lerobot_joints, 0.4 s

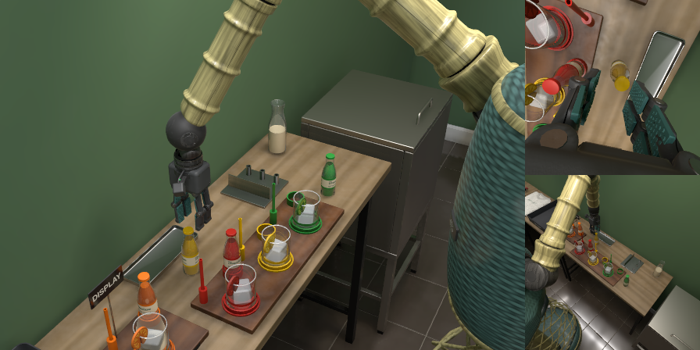R joints 132 11 7 105 -26 -30 -45, 733 -237 1022, 0 0 -100, 91 -42 0, 44. Torso joints 792. Base. Camera 463 911 1946, 8 -82 -57, -100 -9 0
{"j1.pos": 131.8, "j2.pos": 10.6, "j3.pos": 7.4, "j4.pos": 105.0, "j5.pos": -25.9, "j6.pos": -29.8, "j7.pos": -45.4, "grip.pos": 39, "t1.pos": 792.5, "forward.pos": 0.0, "left.pos": 0.0, "turn_left.pos": 0.0}

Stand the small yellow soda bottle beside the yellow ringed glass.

{"j1.pos": 129.5, "j2.pos": 10.7, "j3.pos": 7.5, "j4.pos": 102.4, "j5.pos": -26.0, "j6.pos": -29.6, "j7.pos": -45.8, "grip.pos": 39, "t1.pos": 792.6, "forward.pos": 0.0, "left.pos": 0.0, "turn_left.pos": 0.0}
